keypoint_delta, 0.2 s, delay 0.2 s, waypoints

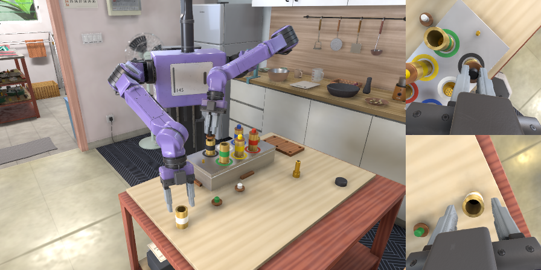R -71 541 673, 9 97 -24, -93 0 -36, 58. L 29 445 1007, -12 93 -35, -94 0 34, 16. Base. Camera 634, 0 42 91, 100 1 0

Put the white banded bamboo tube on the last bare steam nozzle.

R501528500 L499516500515499494485499505 B500500500
